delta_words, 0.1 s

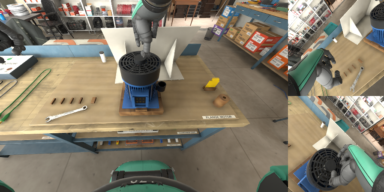R -9 151 302, -2 100 -1, -26 0 96, 30, tips 16 16 107, 16 78 107, 6 43 74, -10 40 66, -21 39 59. L -335 135 224, 0 100 -1, -15 -1 -99, 13, tips 17 -27 106, 18 -67 108, 6 -43 74, -10 -40 66, -22 -39 59. Base. Head -2 43. Camera 409, 0 78 62, 100 -1 0

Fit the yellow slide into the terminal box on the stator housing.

R right 3 ccw 1 close 1t500501499i500498499m500500500r500500500l500500500 L right 0 open 1t500500500i500500500m500500499r500500500l500500500 B500500500
